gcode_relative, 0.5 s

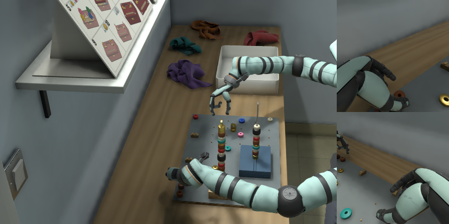R 642 -172 120, -11 57 -81, 98 18 -1, 25, tips 13 13 104, 13 66 106, 6 37 62. L 752 159 55, -11 -56 -82, -98 20 -1, 25, tips 13 -13 104, 13 -65 106, 5 -36 62. Base. Camera 516 1463 1176, 17 -83 -54, -98 -16 -5

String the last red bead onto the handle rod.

T1 G91 G1 X78.2 Y-76.7 Z-33.6 A0.1 B-0.4 C-1.0 S25.8
T2 G91 G1 X0.0 Y0.0 Z0.0 A0.0 B0.0 C0.0 S25.1
